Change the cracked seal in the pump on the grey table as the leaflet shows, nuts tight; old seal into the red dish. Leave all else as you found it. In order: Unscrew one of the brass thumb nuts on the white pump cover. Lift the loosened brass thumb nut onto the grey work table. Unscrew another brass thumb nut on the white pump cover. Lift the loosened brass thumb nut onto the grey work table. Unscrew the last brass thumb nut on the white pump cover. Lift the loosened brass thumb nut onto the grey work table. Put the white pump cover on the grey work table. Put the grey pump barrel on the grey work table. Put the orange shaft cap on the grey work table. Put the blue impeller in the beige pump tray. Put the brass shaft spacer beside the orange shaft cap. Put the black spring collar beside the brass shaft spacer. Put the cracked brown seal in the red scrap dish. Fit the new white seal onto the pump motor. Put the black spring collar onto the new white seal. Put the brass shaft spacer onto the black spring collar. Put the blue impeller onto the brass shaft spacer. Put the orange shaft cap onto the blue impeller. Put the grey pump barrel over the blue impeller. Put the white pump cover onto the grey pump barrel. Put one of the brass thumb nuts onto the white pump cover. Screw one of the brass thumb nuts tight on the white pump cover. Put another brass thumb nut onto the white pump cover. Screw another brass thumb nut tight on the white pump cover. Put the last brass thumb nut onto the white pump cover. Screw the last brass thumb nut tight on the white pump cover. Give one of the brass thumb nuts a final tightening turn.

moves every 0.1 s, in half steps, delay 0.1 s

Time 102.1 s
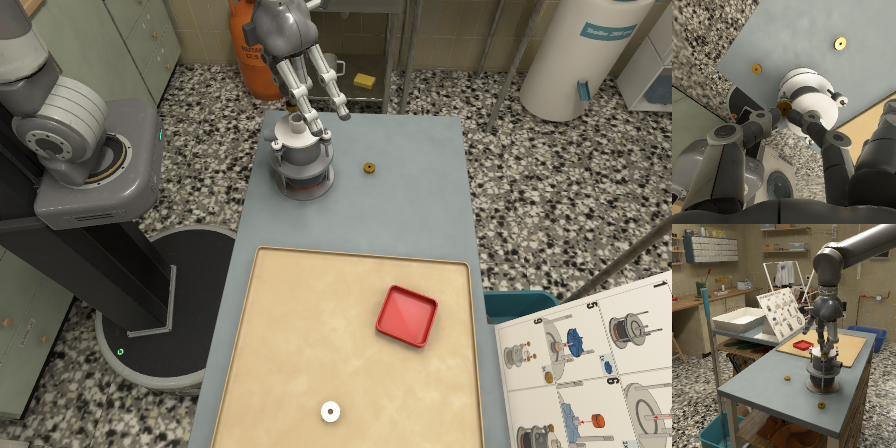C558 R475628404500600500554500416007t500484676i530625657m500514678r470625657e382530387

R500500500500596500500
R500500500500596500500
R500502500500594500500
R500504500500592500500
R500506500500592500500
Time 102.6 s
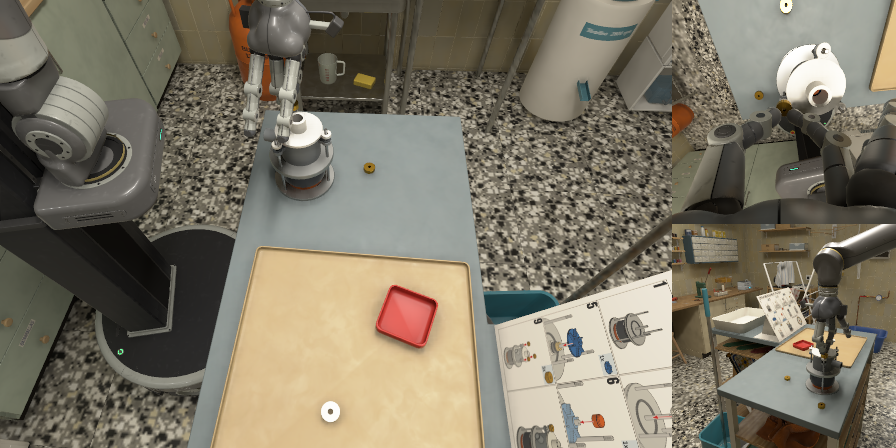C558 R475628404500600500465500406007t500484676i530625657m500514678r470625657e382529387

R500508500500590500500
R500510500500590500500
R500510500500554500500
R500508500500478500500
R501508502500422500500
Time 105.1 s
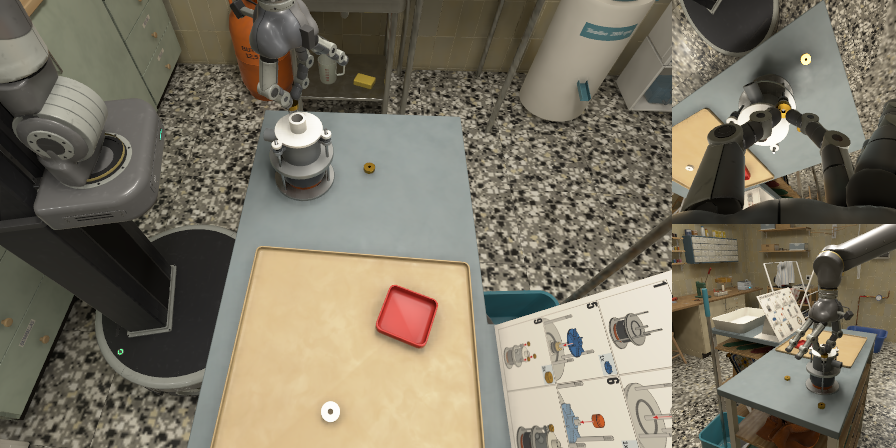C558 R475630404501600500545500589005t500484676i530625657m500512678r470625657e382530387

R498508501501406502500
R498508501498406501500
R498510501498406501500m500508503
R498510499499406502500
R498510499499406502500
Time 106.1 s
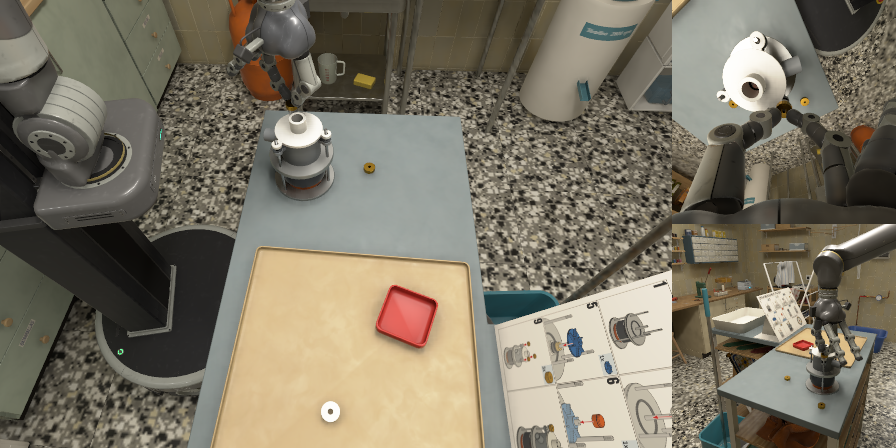C558 R475630404501600501422500562006t500484676i530625657m500513678r470625657e382530386

R499508498498500501500
R498500499498520501500
R498490501499548502500
R498488501500572500500
R500492500500588500500m500497499
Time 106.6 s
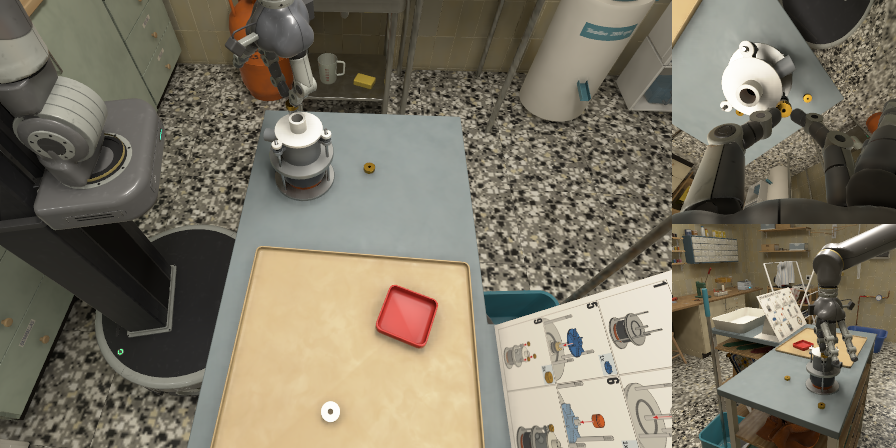C558 R475628404500600500440500580013t500484676i530625657m500520681r470625657e382530386

R500498500500594500500m500494498
R502500499500596500500
R500500500500594500500m500496498
R498500501500594500500m500498499
R500500500500596500500
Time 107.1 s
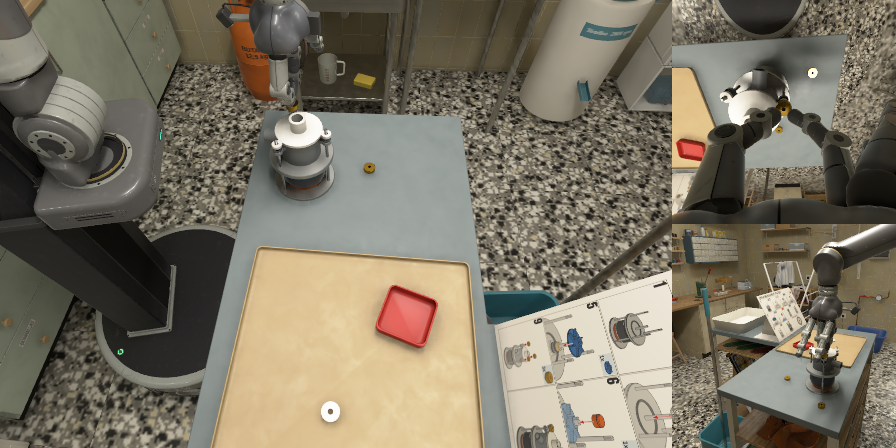C558 R475628404500600500536500593007t500484676i530625657m500514678r470625657e382530386

R500500500500596500500
R500500500500594500500
R499500498500594500500
R500500500500594500500
R500500500500594500500
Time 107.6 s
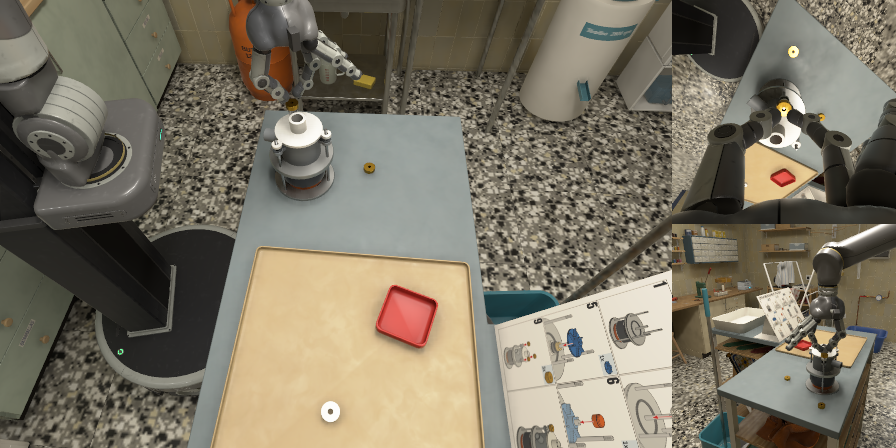C558 R475628404500600500596500527007t500484676i530625657m500514678r470625657e382530386

R500500500500596500500
R500500500499596498500
R500500500499594498500
R498500501500594500500
R500500500500596500500
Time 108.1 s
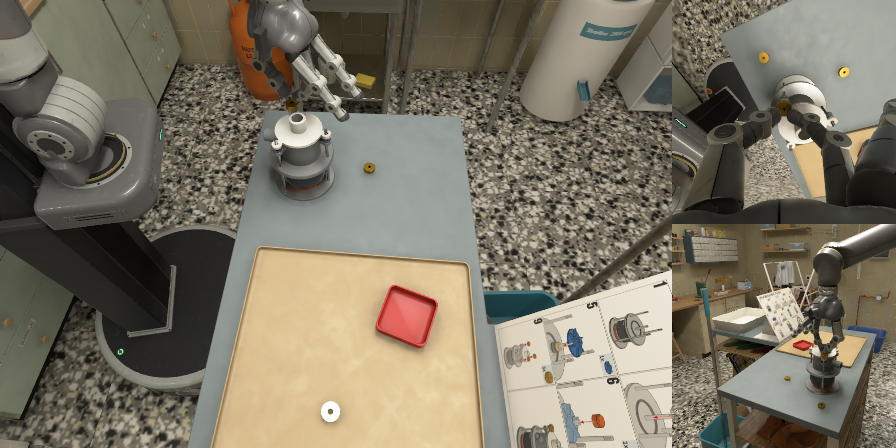C558 R474628404500600500579500439007t500484676i530625657m500514678r470625657e382529386

R502500499500596500500
R500500500500594500500
R500500500500594500500
R500500500500594500500
R500500500499594498500
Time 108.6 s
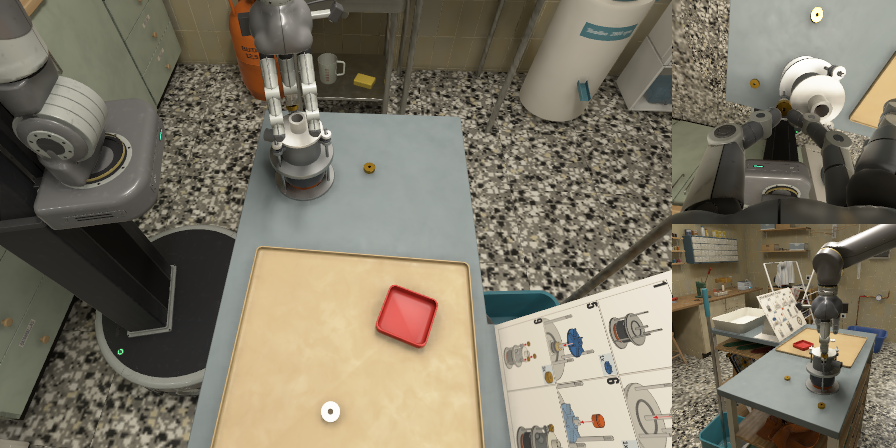C558 R475628404499600500498500400007t500484676i530625657m500514678r470625657e382530386

R500504500499594498500
R500506500500592500500
R500508500500590500500
R500510500500590500500
R498510501500574500500
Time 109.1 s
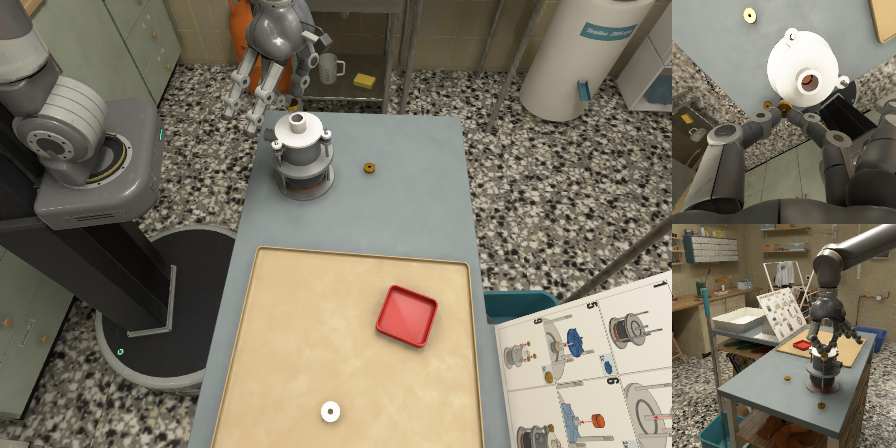C558 R475629404500600500426500433007t500484676i530625657m500514678r470625657e382530387

R500508500500502500500
R501508502500432500500
R502508499500408500500
R502508499500404500500
R502508499500404500500
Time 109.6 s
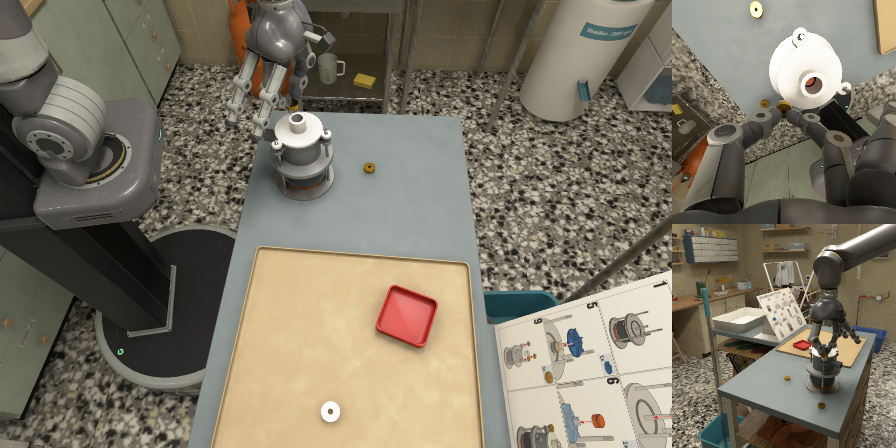C558 R474630404500600500448500414005t500484676i530625657m500513677r470625657e383530387

R502506499502404499500m500501502
R502506499502404499500m500502502
R502508501500406500500
R502508501500406500500
R501508502500404500500m500503502
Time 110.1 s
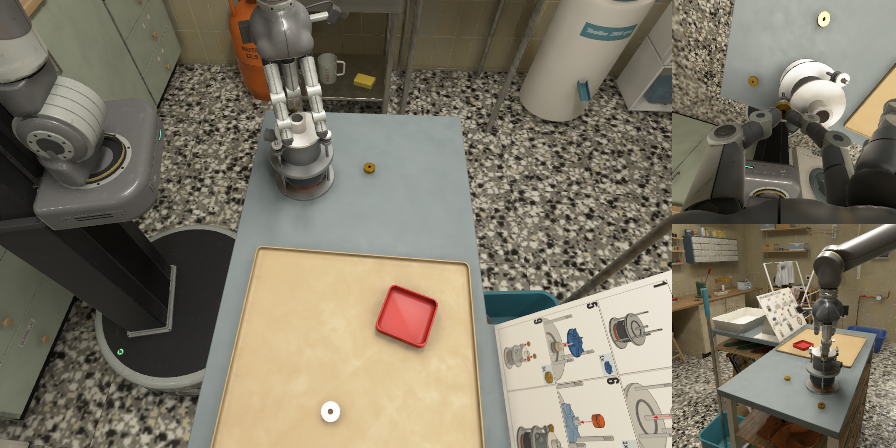C558 R475630404500600499543499410005t500484676i530625657m500512677r470625657e383530387

R501508502501404502500m500503503
R501508504501406502500m500504503
R501508502502406501500
R499508502502404501500m500505503
R499508502501406502500
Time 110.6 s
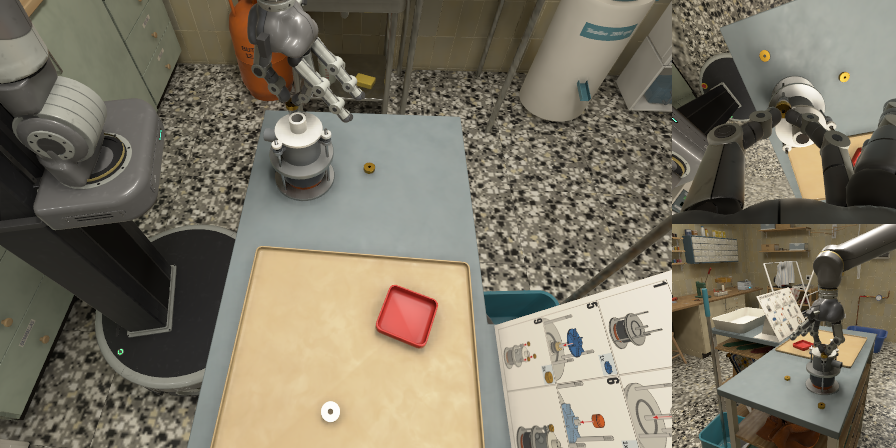C558 R475630404501600500598500479004t500484676i530625657m500512678r470625657e382530386

R499508502501406502500m500506503
R499508502501406502500
R499508502500406500500m500506503
R499508502500406500500
R498508501499404502500m500507503
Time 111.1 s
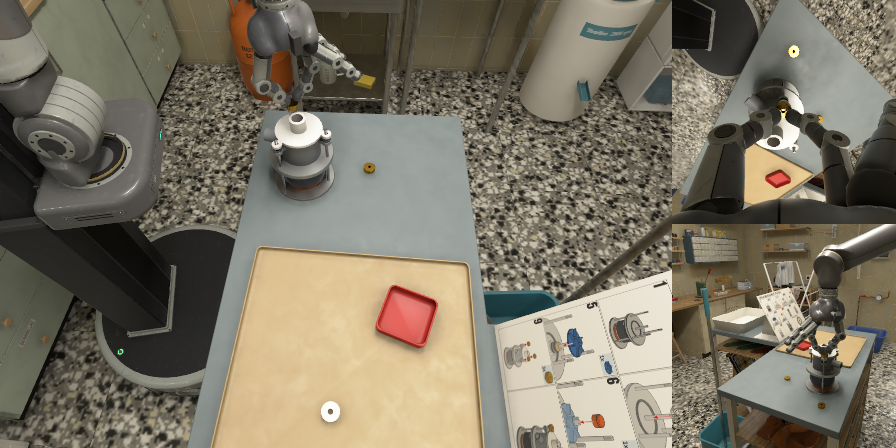C558 R475630404501600500583499556004t500484676i530625657m500512678r470625657e382530386

R498508501499406502500
R498508501501406502500m500507503
R498508501501404502500m500508503
R498508501499406502500
R498510501498406501500
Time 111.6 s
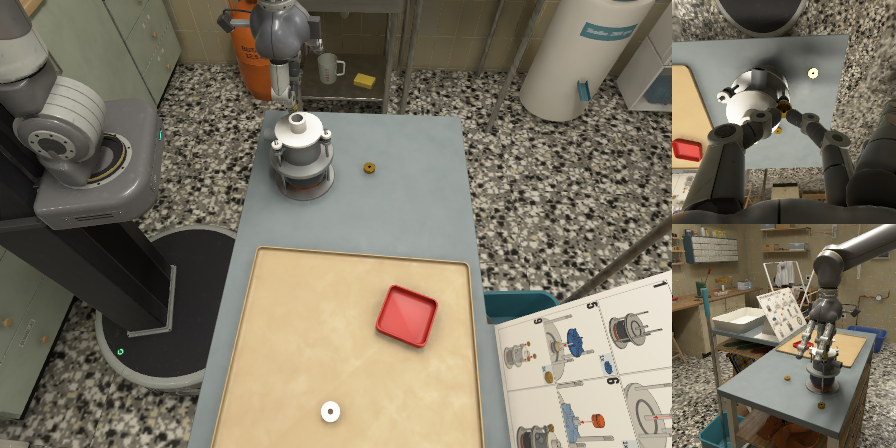C558 R475630404500600501508499600005t500484676i530625657m500513678r470625657e382530386

R498510501498406501500
R498508501498406501500m500508503
R498508501499406502500
R498510501499424502500
R498510499500460500500
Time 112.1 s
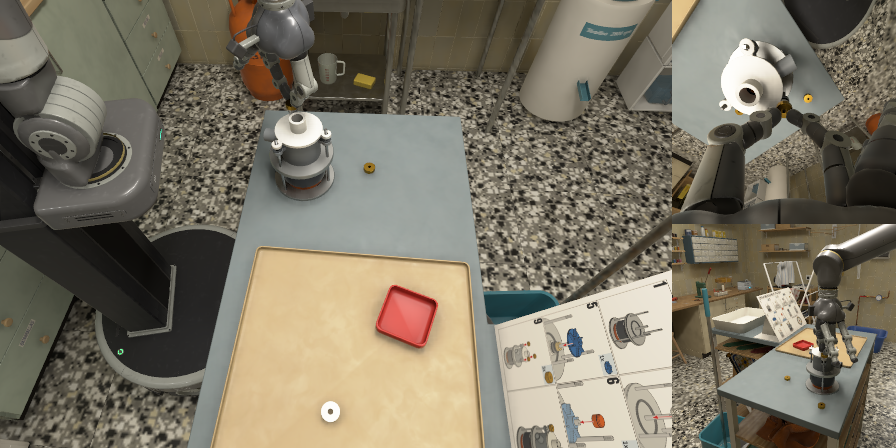C558 R475630404500600500425500566006t500484676i530625657m500513678r470625657e383530386

R498508499500488500500
hold
Rm500508504
R498504499500512500500
R498492499500540500500
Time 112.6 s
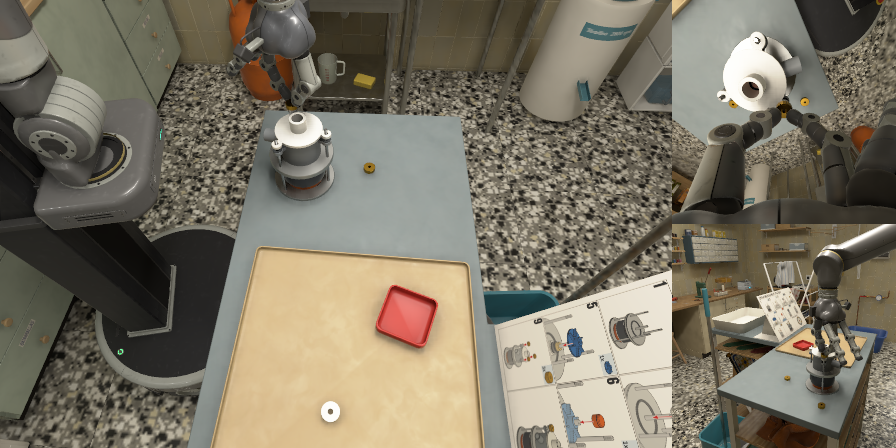C558 R475630404500600500422500563006t500484676i530625657m500513678r470625657e382530386

R498486501498566501500m500508503
R501490502498584501500m500500499
R500498500500594500500m500495497
R499500498500596500500m500494497
R500500500500594500500
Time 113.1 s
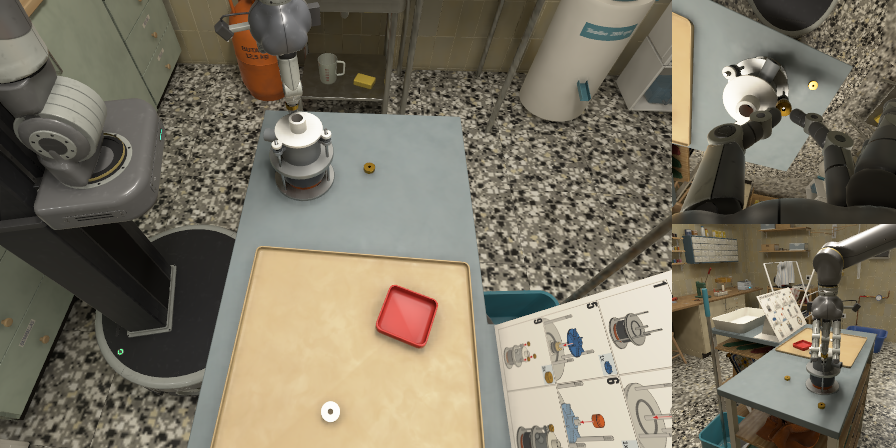C558 R475628404500600500494500600009t500484676i530625657m500516679r470625657e382530386

R500500500500594500500
R500500500502594499500
R500500500502596499500m500499500
R500500500500596500500
R500500500500594500500
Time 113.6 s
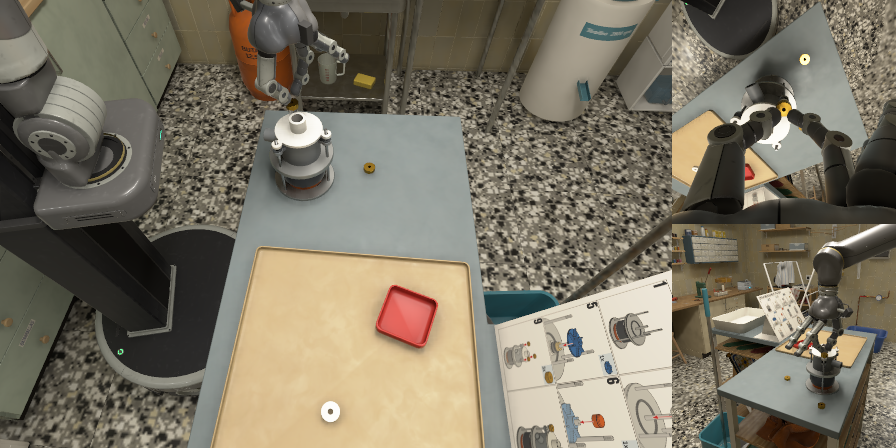C558 R475628404500600500577500564007t500484676i530625657m500514678r470625657e382529386

R500500500500594500500
R500500500500596500500
R500500500500594500500
R500500500500594500500
R500500500500596500500
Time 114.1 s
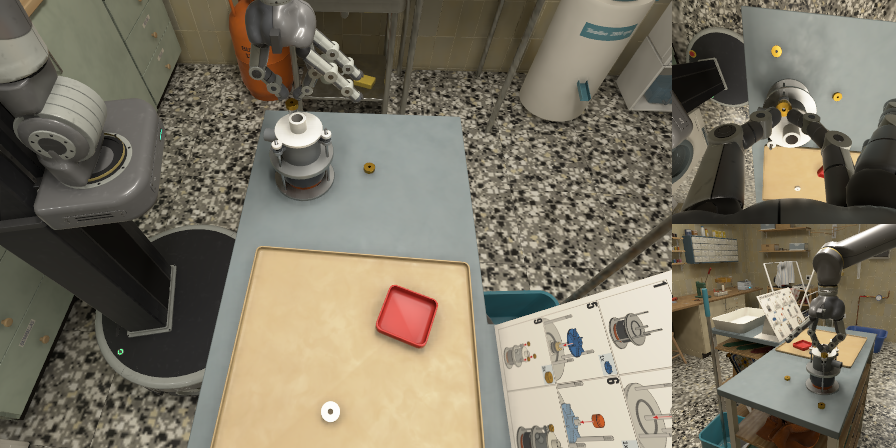C558 R475628404500600500597500477006t500484676i530625657m500514678r470625657e382530386

R500500500500596500500
R500500500500594500500
R500500500500594500500
R500500500500594500500
R500500500500594500500
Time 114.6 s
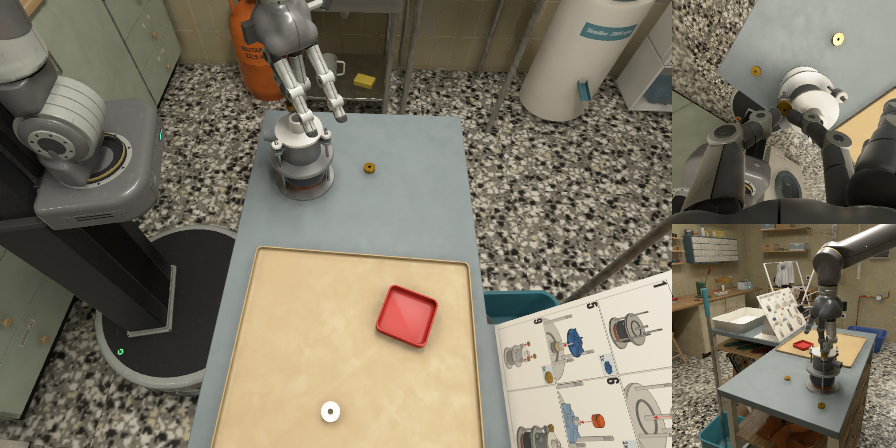C558 R475628404500600500540500408006t500484676i530625657m500514678r470625657e382530386

R500500500500596500500
R500500500500596500500
R500502500500594500500
R500506500500592500500
R500508500500590500500
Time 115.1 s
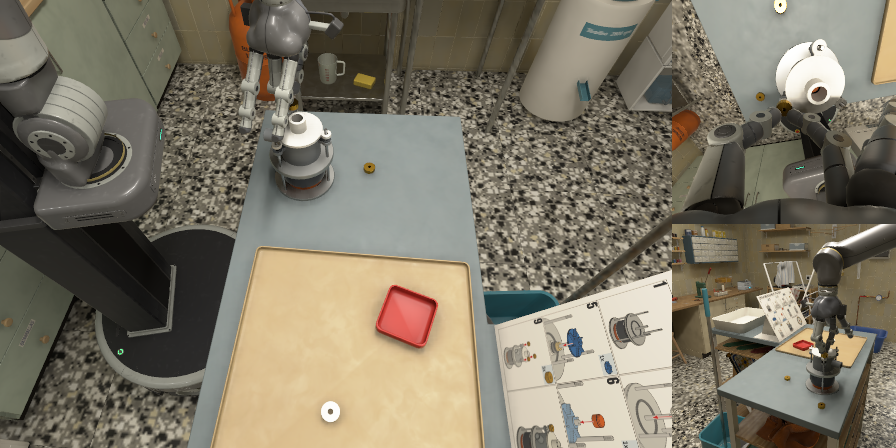C558 R475628404500600500451500413006t500484676i530625657m500514678r470625657e382530386

R500508500498590501500
R500510500498586501500
R500510500500526500500
R500508500500450500500
R500508500500410500500
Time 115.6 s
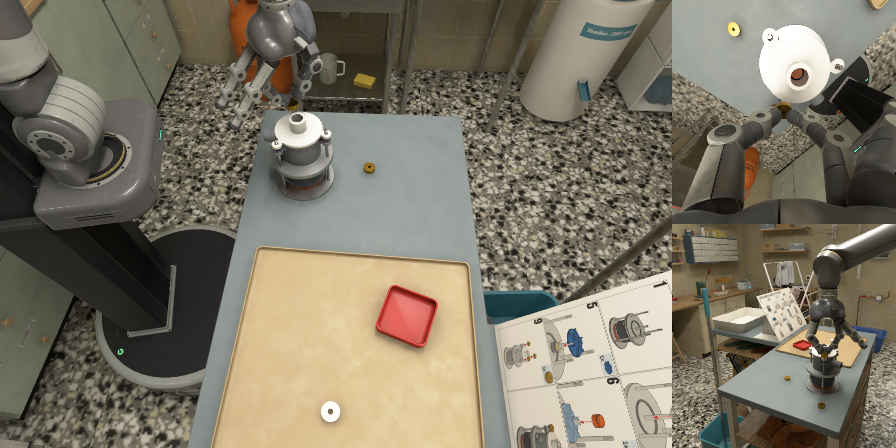C558 R474630404500600500424500436006t500484676i530625657m500513677r470625657e383530387

R502508499500402500500
R502506499502404499500
R502506501502406499500m500502502
R502506501500406500500
R501506502500404500500
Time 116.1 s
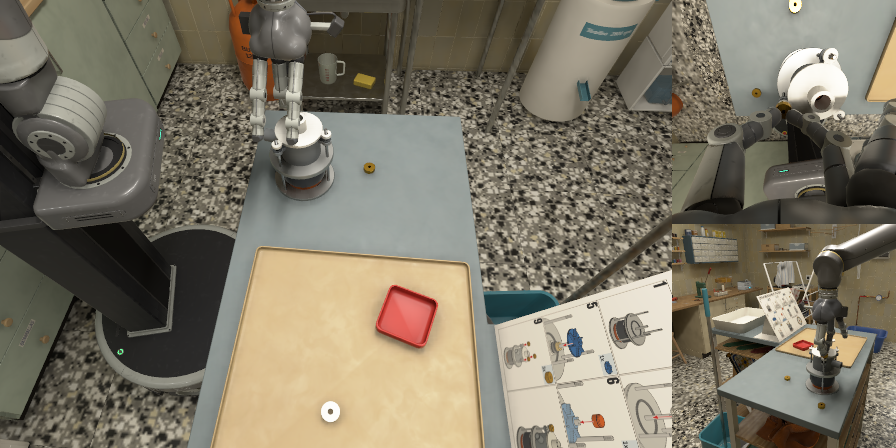C558 R474630404500600500504500400006t500484676i530625657m500513677r470625657e383530386

R501508502500404500500m500502502
R500508500502406499500
R501508502502406501500
R501508502501406502500m500503503
R501508502500406500500
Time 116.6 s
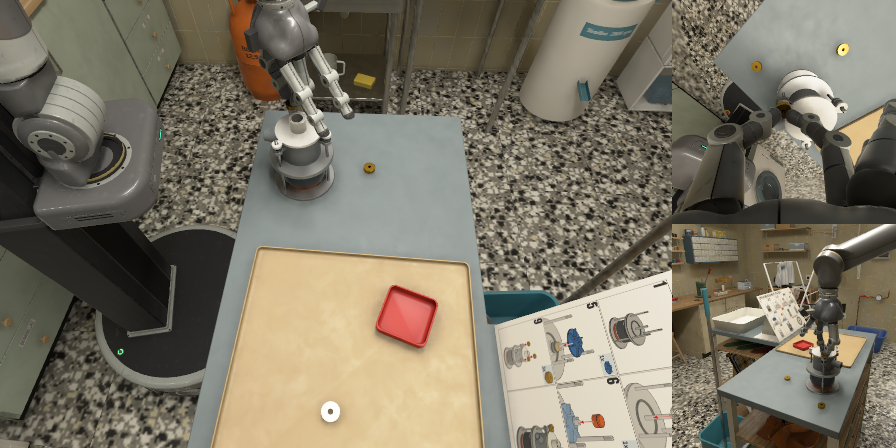C558 R475630404500600500581500441005t500484676i530625657m500512677r470625657e383530386

R499508502500404500500
R499508502501404502500
R499508502501406502500m500505502
R499508502501406502500
R498508501501406502500
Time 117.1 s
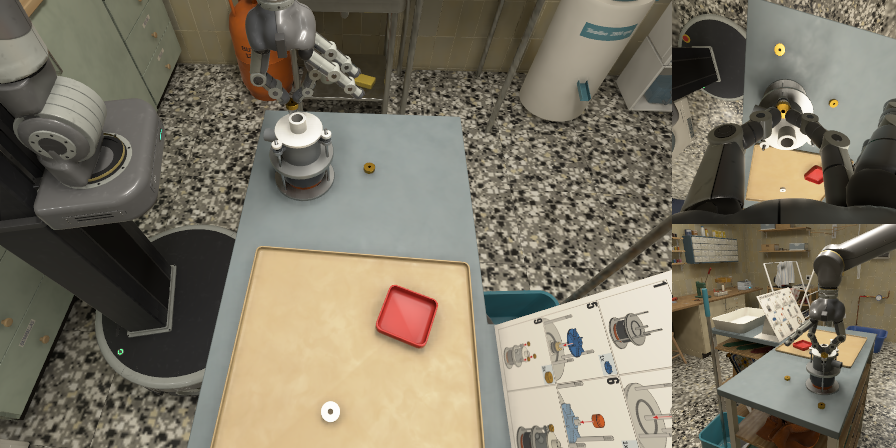C558 R475630404501600500596499527005t500484676i530625657m500512678r470625657e382530386

R498508501501406502500m500506502
R499508502499406502500m500506503
R499508502499404502500
R498508501501404502500m500506503
R498508501501406502500
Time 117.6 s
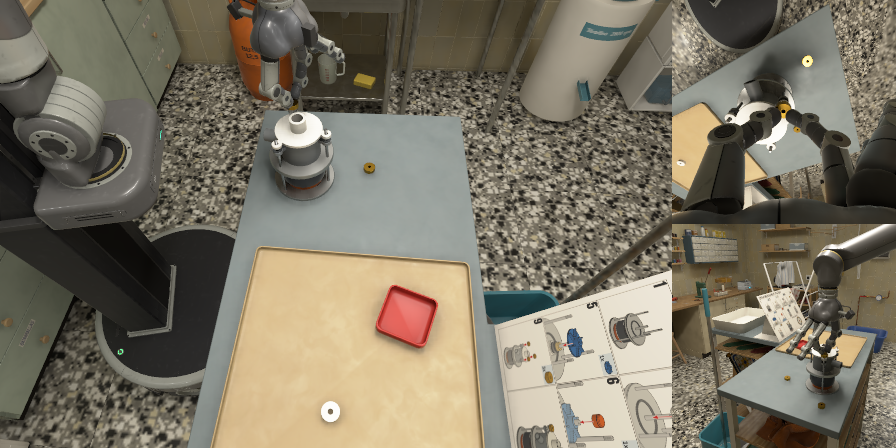C558 R475630404501600500539499592005t500484676i530625657m500512678r470625657e382530386

R498508501498406501500m500507503
R498508501498406501500
R498508501499406502500m500507503
R498508499499406502500
R498508499500406500500m500508503
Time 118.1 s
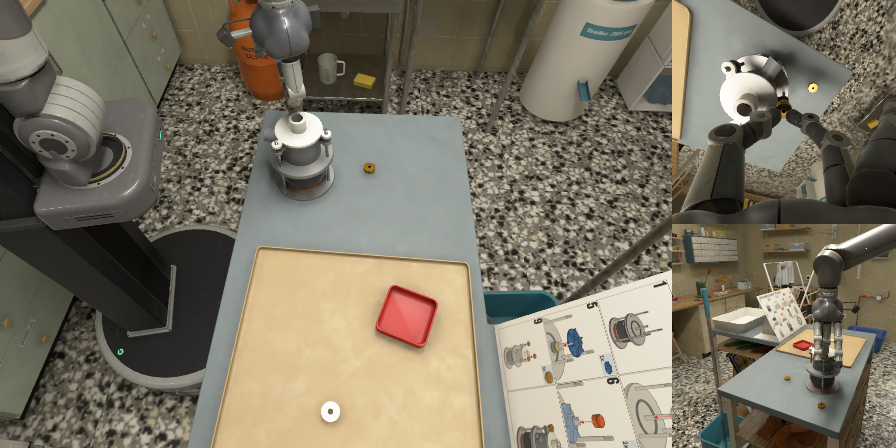C558 R475629404500600500460500592005t500484676i530625657m500513678r470625657e382530386

R498508499500414500500
R500508500498450501500
R500510500498484501500
hold
hold
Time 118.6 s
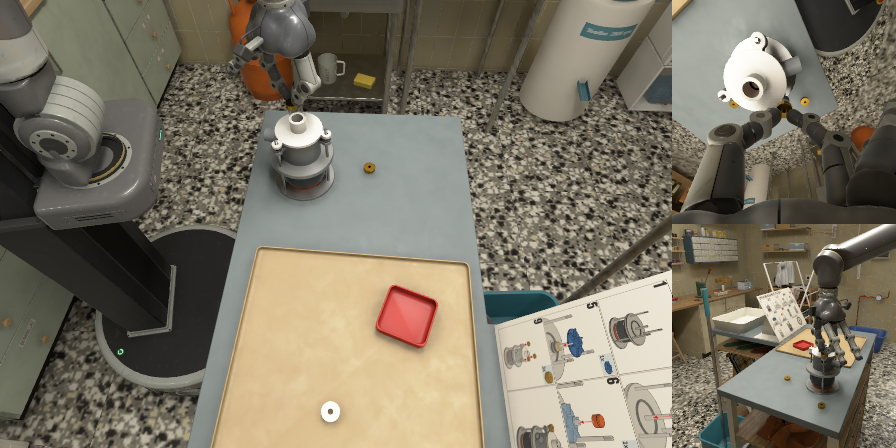C558 R475629404500600500422500562006t500484676i530625657m500513678r470625657e382530386

R498498499t500495500m500513503
R498490499500504500500t500486500m500524502
R500492500500538500500t500486500
R502496499500576500500t500489500m500507498
R502500499500590500500m500497498
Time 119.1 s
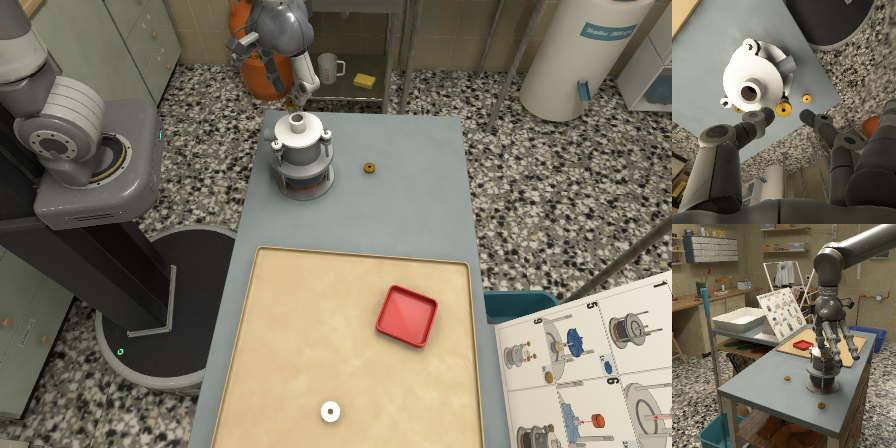C558 R475628404500600500444500583040t500472676i530625657m500535680r470625657e382530386

R500500500500592500500
R500498500500592500500
R500500500500592500500m500498500
R500500500500592500500
R500500500500592500500
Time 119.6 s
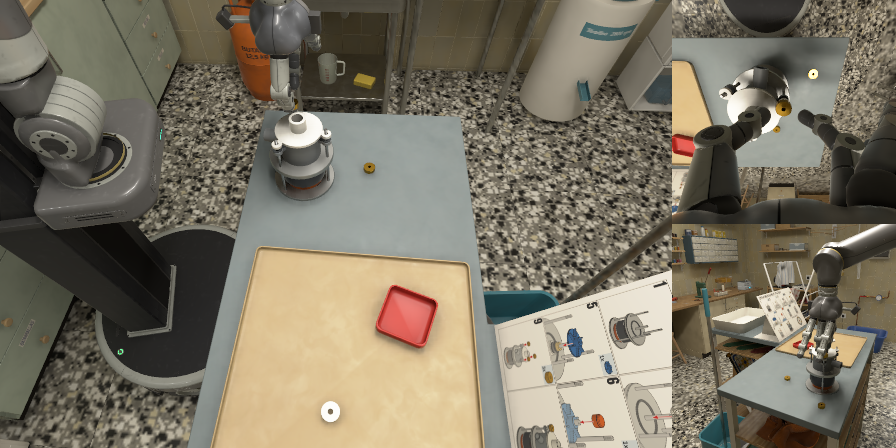C558 R475628404500600500522500598037t500469676i530625657m500529678r470625657e382530386

R500500500500592500500
R499500498500592500500
R499500498502592499500
R500500500502594499500
R500502500500592500500
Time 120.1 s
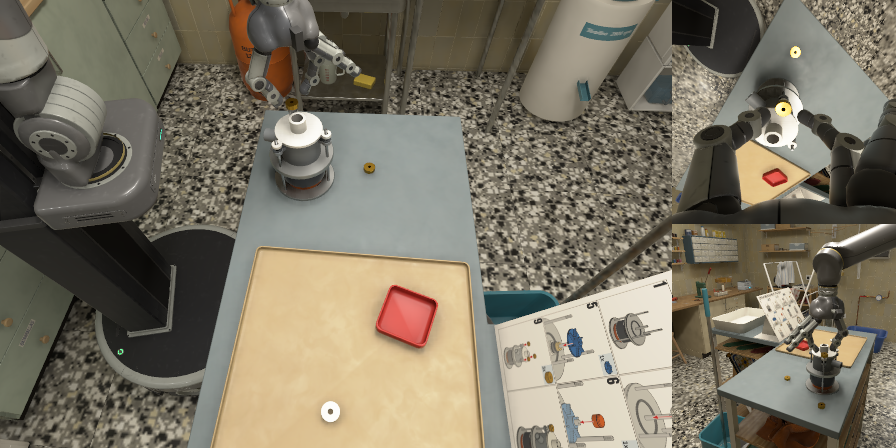C558 R475628404500600500594500534036t500469676i530625657m500529678r470625657e382530386

R500504500500592500500
R498508501500578500500
R498514501500540500500
R501518502500510500500
R501516502
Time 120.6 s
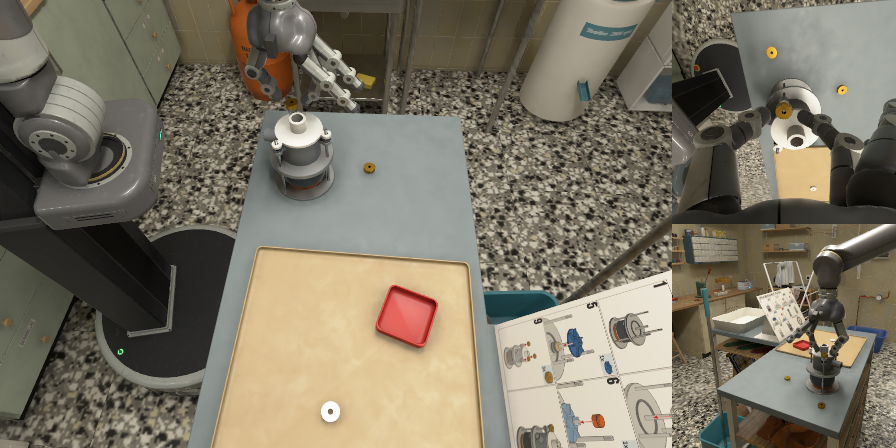C558 R475630404500600500598500481036t500469676i530625657m500529678r470625657e383530386

R500512500
R499506498
hold
R500500500
hold
hold
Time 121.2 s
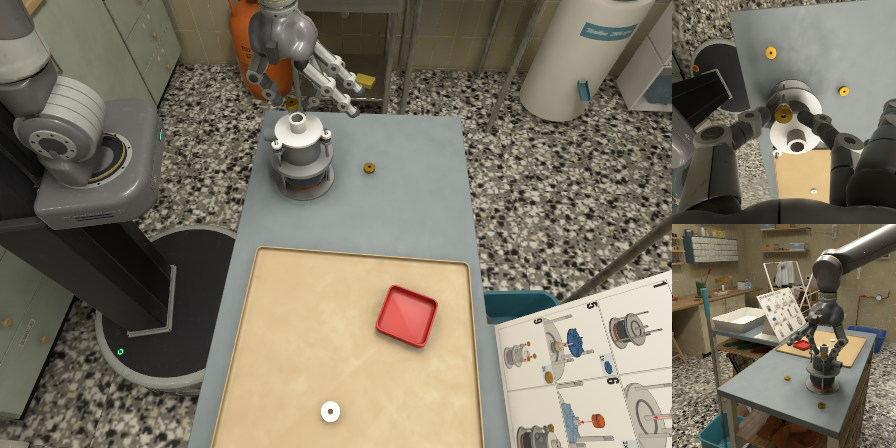C558 R475633404500600500598500481036t500469676i530625657m500529678r470625657e384530387

Rt500503500m500497500
Rt500505500m500495500
Rt500505500m500495500
Rt500505500m500495500
Rt500505500m500495500
Rt500505500m500495500
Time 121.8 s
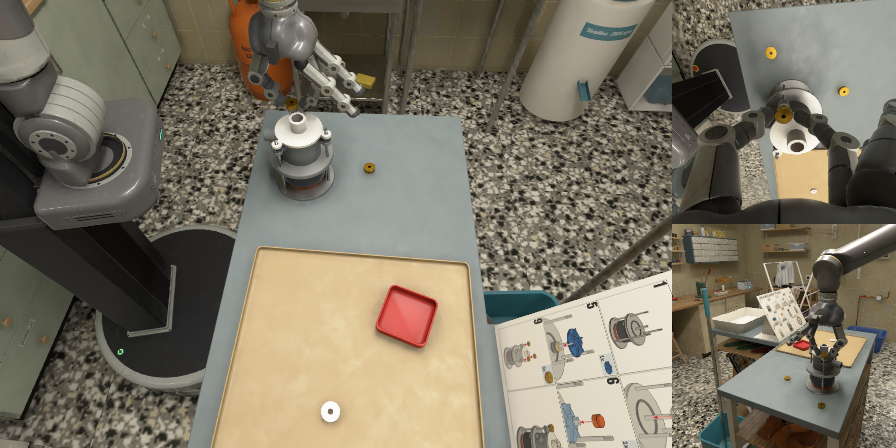C558 R475633404500600500598500481024t500475676i530625657m500522678r470625657e384530387

Rt500500499m500498500
Rt500503499i500498501m500495498r500499501
Rt500507497i500493506m500489495r500493506
R500502500t500511496i500493506m500485494
R500500500500498500500i500492506r500492506
R500500500500466500500t500510497i500492506r500492506
R500500500500428500500i500492506r500492506
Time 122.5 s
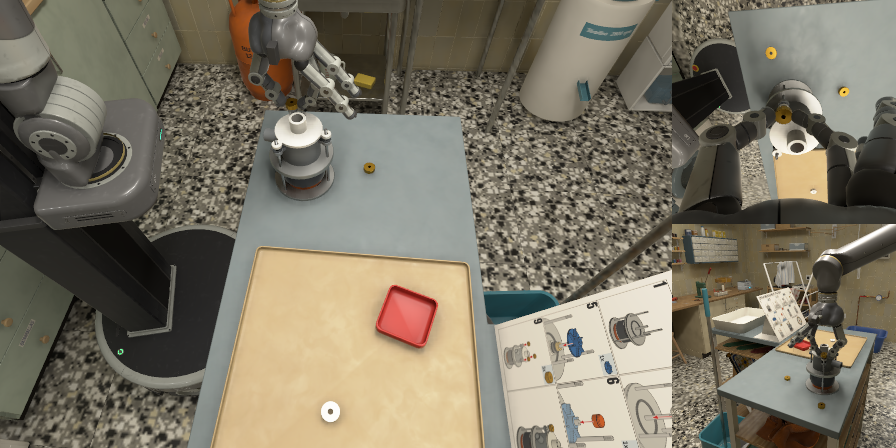C558 R475633404500600500599500486021t500476675i530616664m500520677r470617664e384530387

R500500500500410500500i500492505r500492505
R500500500500404500500i500492505r500492505
R500500500500404500500i500492505r500492505
R500498500500408500500i500492505r500492505
R500486500500438500500i500492505r500492505
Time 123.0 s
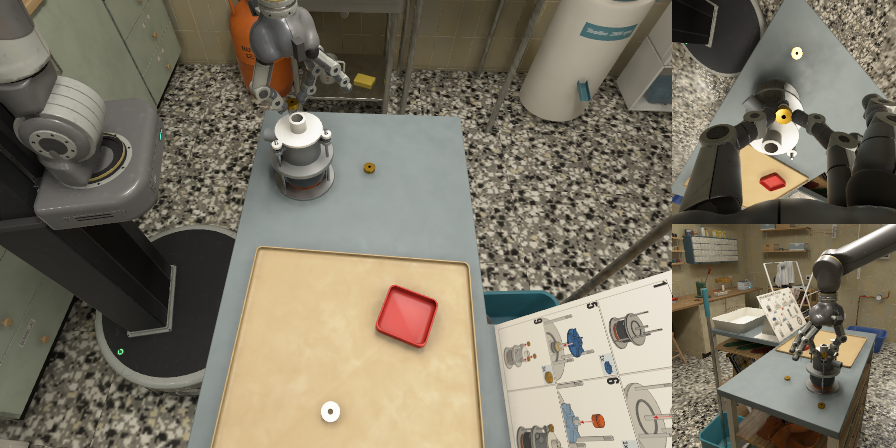C558 R475633404500600500574500567020t500477675i530605671m500520677r470605671e384530386

R500470500500478500500
R505456496
R513448494500500500500
R531458485
R549476476
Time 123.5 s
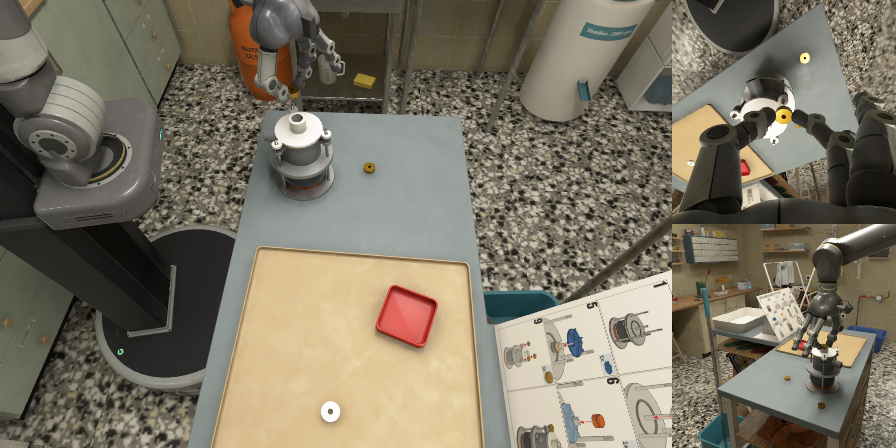C558 R477622403501600500559500580020t500477676i530598675m500520677r470598675e383530386

R571496464
R587510455e582514488
R597522453
R605528446
R606532448
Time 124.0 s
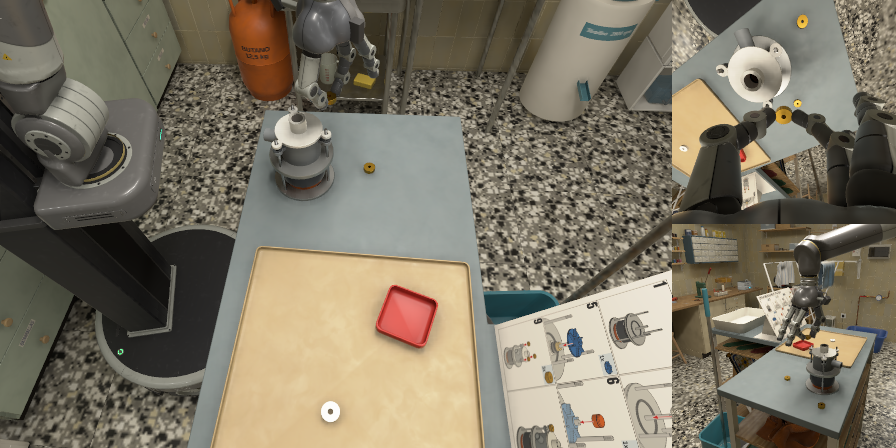C558 R499624392499600500560500580020t500477676i530598676m500520677r470598676e407535383

R604534449
R602542447
R598554450
R590568457
R581578461
